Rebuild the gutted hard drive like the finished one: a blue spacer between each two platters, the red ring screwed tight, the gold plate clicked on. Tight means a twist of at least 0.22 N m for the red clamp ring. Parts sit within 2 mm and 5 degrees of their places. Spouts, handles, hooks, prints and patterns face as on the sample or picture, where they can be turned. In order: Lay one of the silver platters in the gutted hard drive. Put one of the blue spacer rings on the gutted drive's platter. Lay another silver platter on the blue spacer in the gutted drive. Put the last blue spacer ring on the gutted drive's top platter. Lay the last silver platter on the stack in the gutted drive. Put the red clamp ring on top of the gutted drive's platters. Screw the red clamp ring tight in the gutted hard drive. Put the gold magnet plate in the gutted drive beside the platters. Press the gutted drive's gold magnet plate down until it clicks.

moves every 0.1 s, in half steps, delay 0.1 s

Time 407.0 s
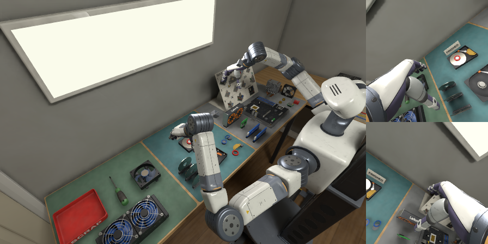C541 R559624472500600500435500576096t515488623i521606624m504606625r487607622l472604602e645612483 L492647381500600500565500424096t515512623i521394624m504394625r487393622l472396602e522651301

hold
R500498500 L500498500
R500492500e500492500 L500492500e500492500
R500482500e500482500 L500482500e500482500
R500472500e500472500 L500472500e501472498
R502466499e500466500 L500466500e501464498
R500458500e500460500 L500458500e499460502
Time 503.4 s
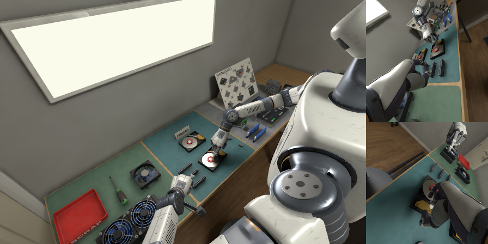C541 R541698409504600498433502426023t516520607i517573608m506544574r490540566l479539559e631628438 L491684344500597526467524409000t533422595i529390621m505459564r490462559l478463555e474600242

R500476500
R500488500
hold
hold
hold
Rt513507503i500507503m500500506r500500501
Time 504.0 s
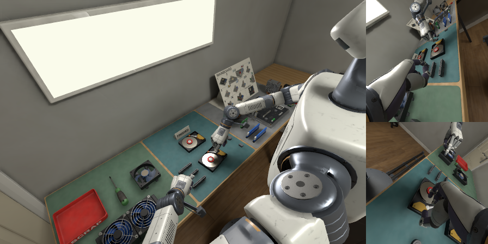C541 R542694409504600498433502426023t516520607i517573608m506544574r490540566l479539559e631626440 L491684344500597526467524409000t533422595i529390621m505459564r490462559l478463555e474600242

Rt537525501i501528509m498510532r499501518l500500505
Rt549545490i504554500m497553551r496523546l496508530
Rt539559475i507555490m498597530r492574548l487542544
Rt510561465i508541481m500599496r493601515l478575526
Rt490544473i507517489r496582487l483572501
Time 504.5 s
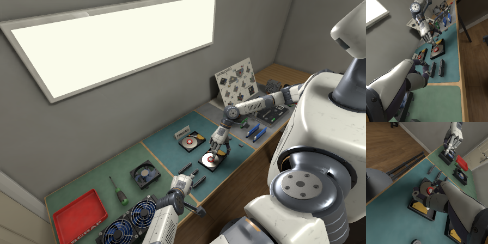C541 R541694409504600498433502426037t571570595i521630608m503613626r485582621l470557599e631626440 L491684344500597526467524409000t533422595i529390621m505459564r490462559l478463555e474600242

Rt486523485i504506495m501514491r500531486l492539489
Rt491504500i498492509m500493505r501505496l499511493
Rt496487510i491463525m499453521r501479513l500496503
Rt491472514i490430528m500412500r504430509l507462512
Rt480460510i495420516m502410468r506406475l517429493
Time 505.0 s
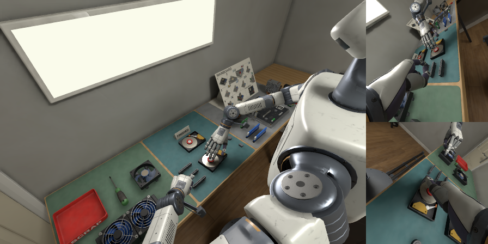C541 R541694409504600498433502426010t556596582i520621617m504622622r484627612l459612595e631626440 L491684344500597526467524409000t533422595i529390621m505459564r490462559l478463555e474600242

Rt468454497i499445503m503441453r506427451l518433467
Rt474467495i501475497r503470453l507460457
Rt483480493i500491498l505491471
Rt494494497i500497499m500499494r500500493l504500492
Rt498498498i500497499m500500495l501501496
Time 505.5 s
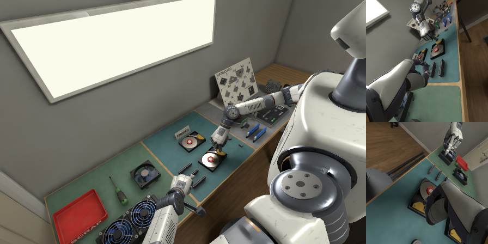C541 R542694409504600498433502426000t523546582i517552626m506543579r490540568l477538562e631626440 L491684344500597526467524409000t533422595i529390621m505459564r490462559l478463555e474600242

R504504504501500501500t499499499i501497499
R507510510502500504500l500500498
R510516512502500507500
R510520512502500507500i500499500
R506520508
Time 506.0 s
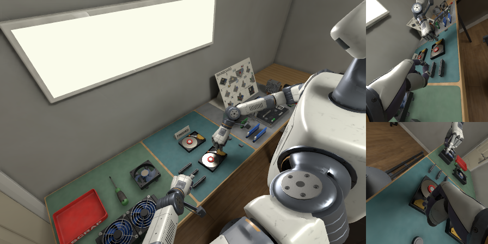C541 R543696411501600499433500426000t522545580i518548625m506543574r490540566l478539560e633625439 L491684344500597526467524409000t533422595i529390621m505459564r490462559l478463555e474600242

R501518501
R499518499
R501520501
R503524503i499503501
R504530504
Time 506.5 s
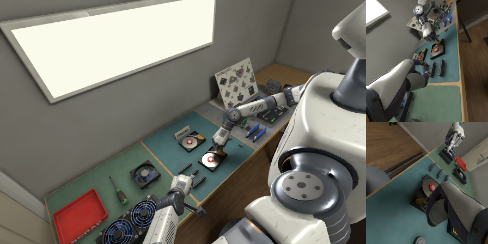C541 R543698411499600499433499426000t522544580i518544623m506543574r490540566l478539560e634626438 L491683344499597526467524409000t533422595i529390621m505459564r490462559l478463555e474600242

R506532505
R507534507i499507502
hold
hold
R509526505i498508503
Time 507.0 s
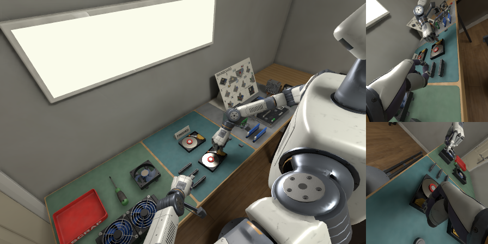C541 R542699410499600499433499426000t521543581i518542622m506543574r490540566l478539560e633627438 L491683344499597526467525409000t533422595i529390621m505459564r490462559l478463555e474600242

R507514504i498510503
R506494503501504499500
R507470501501514499500i498509503
R517438502500534500500i498509503
R528418505500552500500i500503501
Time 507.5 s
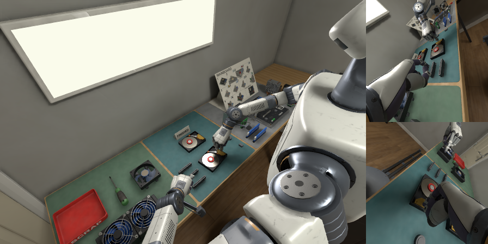C541 R543695411500600500428500431000t521544580i517549625m506543574r490540566l478539560e635625439 L491684345500597526467524409000t533422595i529390621m505459564r490462559l478463555e474600242

R540410507500564500500i500498499
R541412509499564501500i501496499
R531434508499552501500
R518456504499536501500
R507480501500518500500
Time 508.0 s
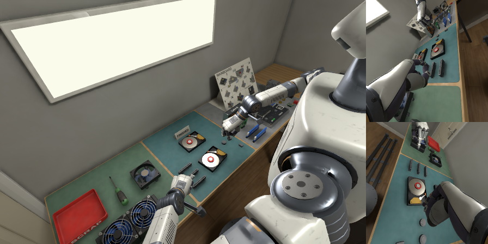C541 R552675413499600500404499472000t522544580i518547624m506543574r490540566l478539560e651607442 L491683344499597526467524409000t533422595i529390621m505459564r490462559l478463555e474600242

hold
R500500500
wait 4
R501502501
hold
hold
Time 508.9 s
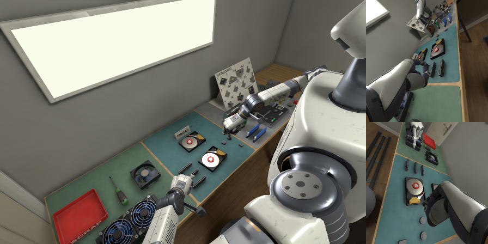C541 R553673413499600500403499477000t522544580i518548625m506543574r490540566l478539560e652604442 L491683344500597526467524409000t533422595i529390621m505459564r490462559l478463555e474600242

hold
Rt499500502i499503501m500500501
Rt499498518i499517504m499501512r500499505l500500501
Rt496481538i500536504m498509531r500501525l501498514
Rt495458541i502546500m498538546r498527550l499510538
Rt495448525i504541496m498559538r497554551l495543547
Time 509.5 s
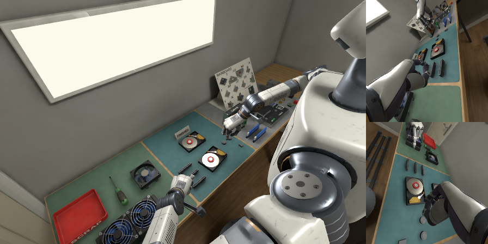C541 R553674413500600500403500477007t519537607i517571629m505546596r490538581l479536568e652604442 L491684344500597526467524409000t533422595i529390621m505459564r490462559l478463555e474600242

Rt497461508i504527495m500553520r496564530l493565528
Rt499480499m501527503r500538508l496552507
Rt500492498m500511499r501519498l499526495
Rt500497499r501508498l501508496
Rl500505497
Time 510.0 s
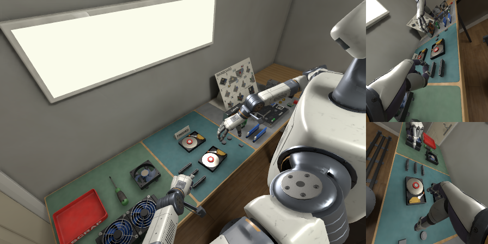C541 R553674413500600500403500477096t515489623i521602625m504604625r487602623l472600605e652604442 L491684344500597526467524409000t533422595i529390621m505459564r490462559l478463555e474600242

Rm500501500
hold
Rl499504498
hold
hold
hold
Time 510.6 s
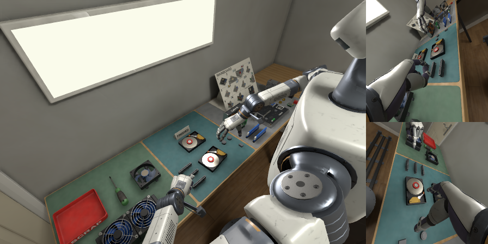C541 R553674413499600500403500477096t515488623i521603625m504606625r487607622l472603603e652604442 L491684344500597526467524409000t533422595i529390621m505459564r490462559l478463555e474600242

hold
hold
hold
hold
hold
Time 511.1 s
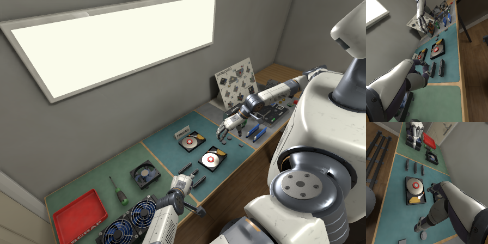C541 R553674413500600500403500477096t515488623i521603625m504606625r487607622l472604602e652604442 L491684344500597526467524409000t533422595i529390621m505459564r490462559l478463555e474600242

hold
hold
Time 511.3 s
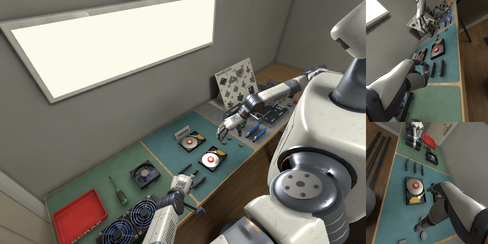C541 R553674413500600500403500477096t515488623i521603625m504606625r487607622l472604602e652604442 L491684344500597526467524409000t533422595i529390621m505459564r490462559l478463555e474600242

hold
hold
hold
hold
hold
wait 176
done
